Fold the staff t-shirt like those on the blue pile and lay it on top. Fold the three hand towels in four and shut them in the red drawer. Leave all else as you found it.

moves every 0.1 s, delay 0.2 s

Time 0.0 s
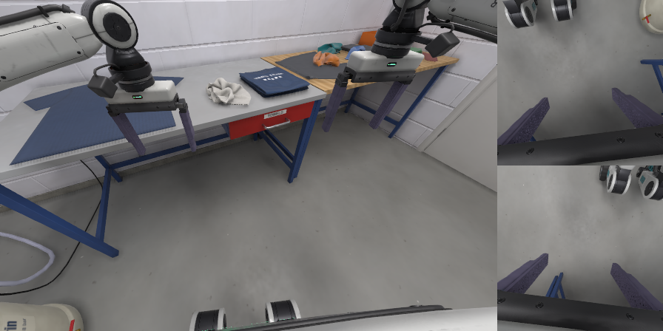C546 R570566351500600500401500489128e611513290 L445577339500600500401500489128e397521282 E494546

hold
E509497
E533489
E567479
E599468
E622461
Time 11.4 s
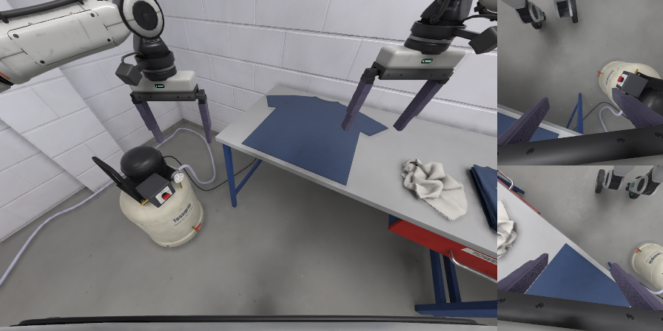C548 R581565345500600500400500499128e616512280 L455577345500600500400500499128e402521293 E500548

B519501577
B518501574
B517501571
B516501567
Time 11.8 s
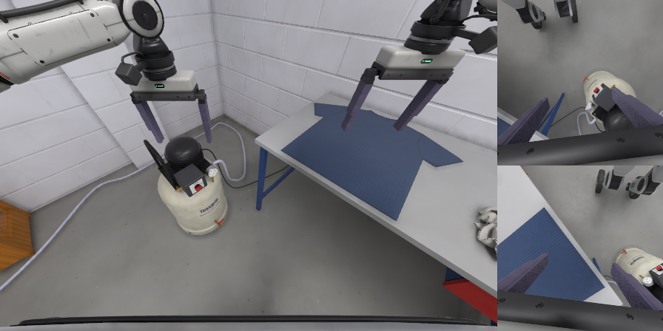C548 R581565345500600500400500499128e616512280 L455577345500600500400500499128e402521293 E500548

R501500499 B515501563
B514501558
B513501553
B512501548
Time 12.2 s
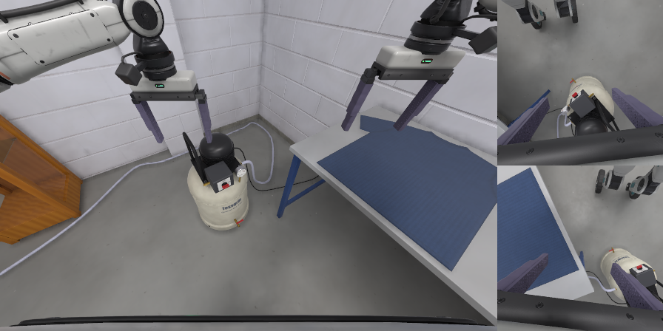C548 R581565344500600500400500499128e614512282 L455577345500600500400500499128e401521291 E500548

L501500500 B510500543
B509500537
R501500499 B507500530
B506500524
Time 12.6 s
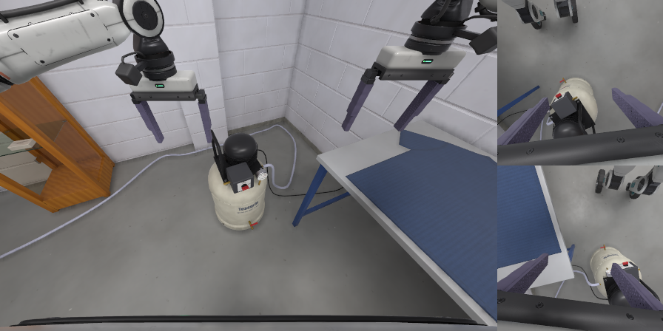C548 R582565344500600500400500499128e615512281 L456577345500600500400500499128e402521292 E500548

B504500518
R501499499 L501500500 B503500511
hold
B502500498
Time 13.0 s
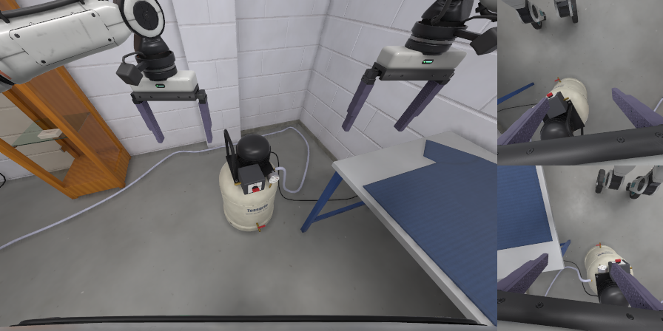C548 R582565344500600500400500499128e616512279 L456577345500600500400500499128e403521293 E500548

B505500491
B510500482
B515500474
R501501501 L501500501 B519499468
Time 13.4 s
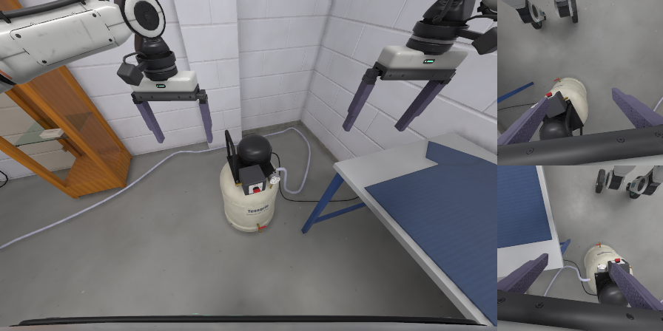C548 R582565344500600500400500499128e616513279 L456577345500600500400500499128e403521293 E500548

R501501500 L501500501 B523499461
B526499455
L501500501 B530499448
R501500500 B533498443
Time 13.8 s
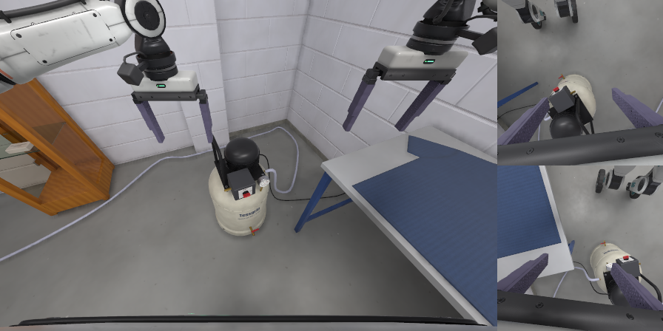C548 R582565344500600500400500499128e617513279 L456577345500600500400500499128e403521293 E500548

B536498437
L501500500 B539498433
L501500500 B541497428
B543497425
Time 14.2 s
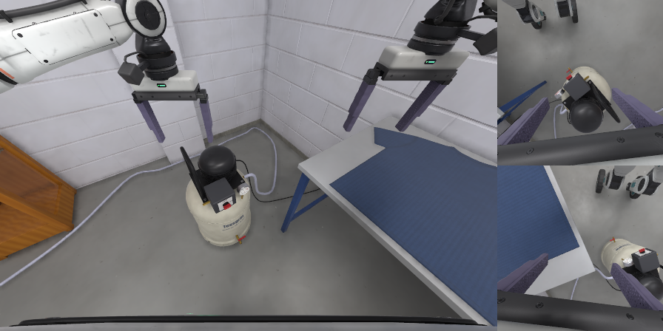C548 R582565344500600500400500499128e618513278 L456577345500600500400500499128e405521298 E500548

B544497422
L501500500 B546497420
B547496419
B547496418
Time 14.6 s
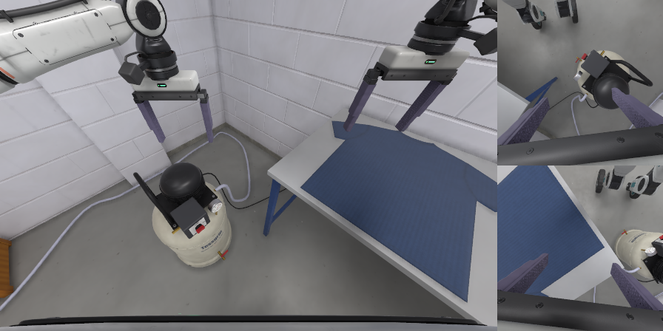C548 R582565344500600500400500499128e619513278 L456577345500600500400500499128e406521299 E500548

B546496418
R501500499 B546497419
B546497420
B545497422
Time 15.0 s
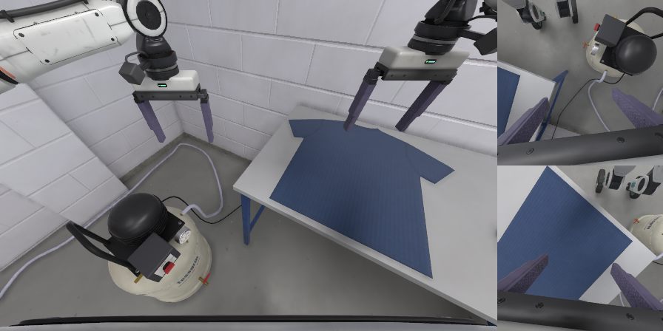C548 R582565344500600500400500499128e619513277 L456577345500600500400500499128e406521299 E500548

B543497425
B541497429
B539497433
B536498437
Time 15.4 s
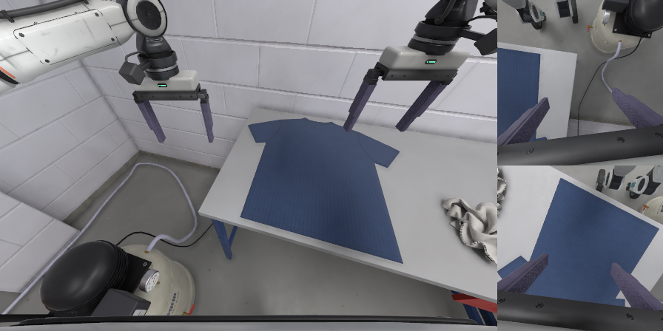C548 R582565344500600500400500499128e618513277 L456577345500600500400500499128e406521298 E500548

B533499442
B530499448
R499499500 L499500499 B526499454
B522499460
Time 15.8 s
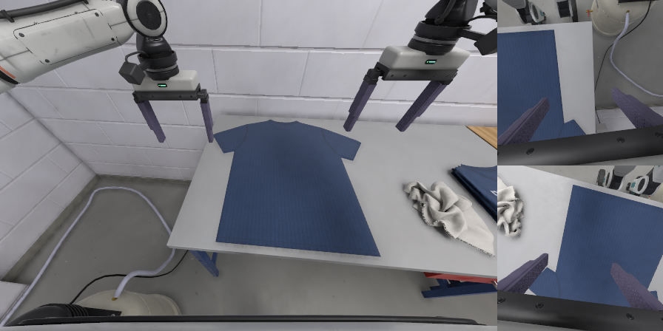C548 R582565344500600500400500499128e617513278 L456577345500600500400500499128e404521293 E500548

B519499467
L499499499 B515499475
R499500500 B510500482
R498500500 B506500489
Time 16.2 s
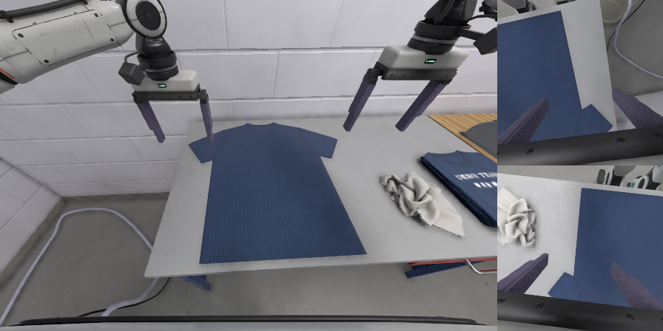C548 R582565344500600500400500499128e616513279 L456577345500600500400500499128e403521293 E500548

hold
L499500500
hold
hold
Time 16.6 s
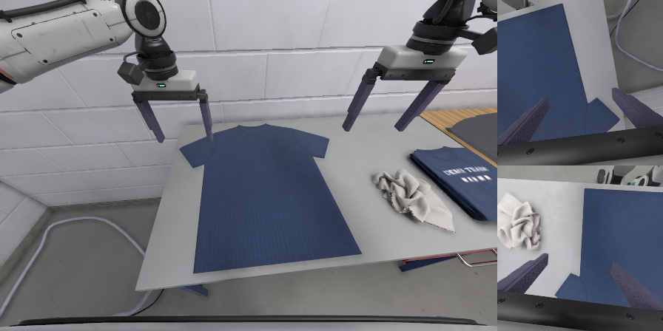C548 R582565344500600500400500499128e616513279 L456577345500600500400500499128e403521293 E500548

hold
R500501500 L500501500
R500506500e500506500 L500506500e500506500
R500515500e500515500 L500515500e500515500
R500522500e500521500 L500522500e500521500
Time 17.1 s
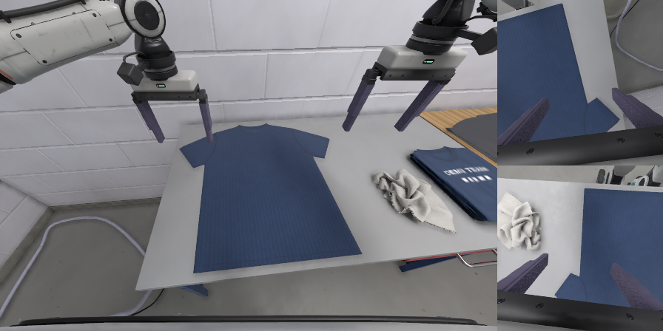C548 R582565344500600500400500499128e616513279 L456577345500600500400500499128e403522293 E500548

R500525500e501523500 L500525500e500523500
R500524500e501522500 L500524500e500522500
R500520500e500520500 L500520500e500520500
R500513500e499517500 L500513500e501517500
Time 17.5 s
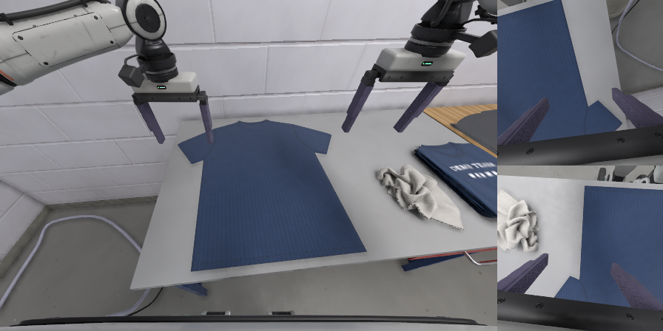C548 R582566344500600500400500499128e616513279 L456578345500600500400500499128e403522293 E500548

R500505500
hold
hold
R500501500
